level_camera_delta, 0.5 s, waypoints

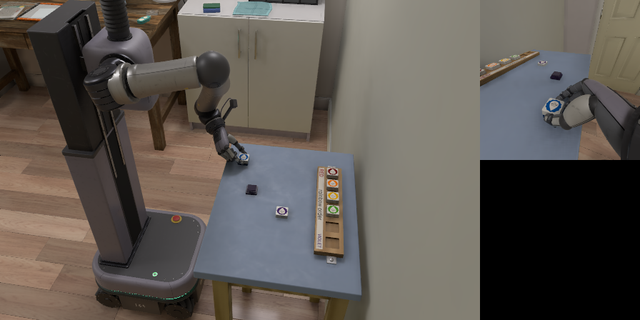R 0 830 999, 73 66 -15, -20 0 -98, 18, tips 13 17 105, 13 61 106, 5 36 61, -8 34 55. Base. Camera 851, -1 64 76, 100 1 0

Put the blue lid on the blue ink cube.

R489488499499500499497t500502500i500497499m500500499r500500500
